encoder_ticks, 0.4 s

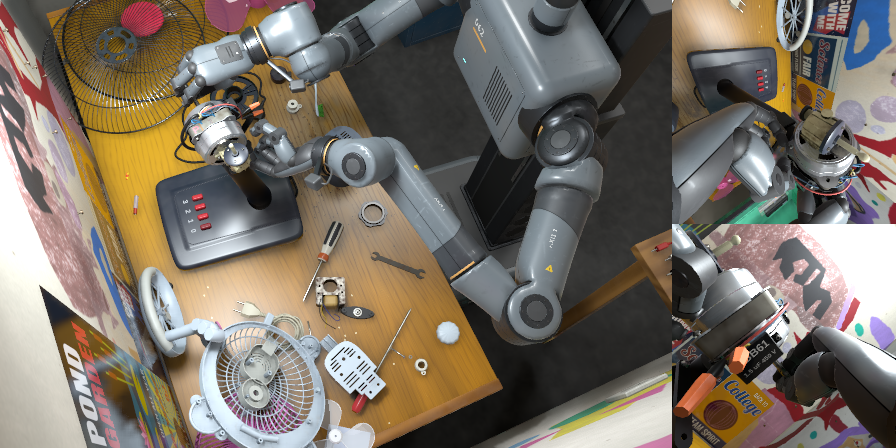R joints 44 13 -21 109 -8 -77 20, 675 -88 390, 64 -10 -77, 76 22 61, 0, tips 15 43 121, 24 50 124, 6 49 121, -14 43 56. L joints 55 67 -48 131 49 -44 -153, 595 8 384, 58 -80 17, -30 -1 95, 5, tips 17 -32 107, 25 -63 110, 6 -44 74, -13 -40 67. Torso joints 590. Base. Camera 675 587 1384, -16 -35 -93, -94 33 4
2549,2191,1814,3291,1954,1170,2275,0,15,43,121,24,50,124,6,49,121,-14,43,56,2672,2805,1501,3538,2600,1549,305,5,17,-32,107,25,-63,110,6,-44,74,-13,-40,67,590,0,0,2048

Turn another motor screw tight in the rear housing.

2552,2190,1814,3294,1955,1165,2274,0,22,71,106,23,32,115,6,41,116,-13,43,57,2678,2808,1505,3540,2609,1545,306,4,17,-32,107,25,-61,109,6,-44,74,-13,-40,67,590,0,0,2048
